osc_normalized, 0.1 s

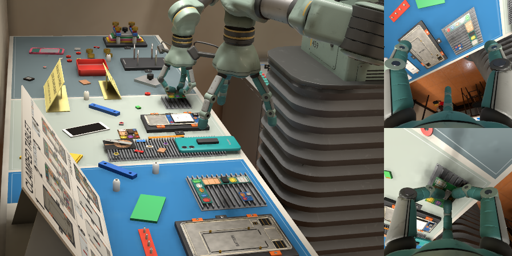R 378 -379 32, 3 0 -100, -100 -2 -3, 17, tips 0 -15 131, 15 8 131, -15 8 131. L 409 261 221, 0 0 -100, 0 -100 0, 142, tips 0 82 147, 71 -41 147, -71 -41 147. Base. Camera 786 1410 696, -23 -89 -39, -97 22 6

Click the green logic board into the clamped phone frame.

[0.000, 0.000, 0.000, 0.000, 0.000, 0.000, 0.98, 0.000, 0.000, 0.000, 0.000, 0.000, 0.000, 0.000, 0.000, 0.000, 0.000, 0.000, 0.000, 0.000, 0.000, 0.000, -1.00, 0.000, 0.000, 0.000, 0.000, 0.000, 0.000, 0.000, 0.000, 0.000, 0.000, 0.000, 0.000]
